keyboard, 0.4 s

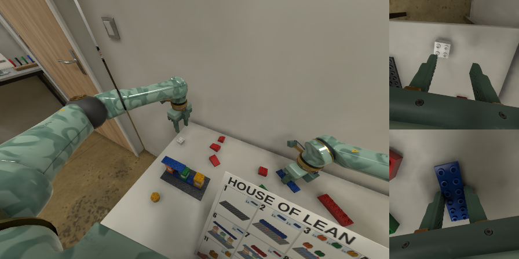R 389 528 230, 1 100 0, 93 -1 36, 31. L -64 449 460, 1 100 1, 63 -1 78, 52. Base. Camera 1301, 0 71 70, 100 0 0

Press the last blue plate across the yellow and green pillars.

R> a37 r40 w11 q4 x31
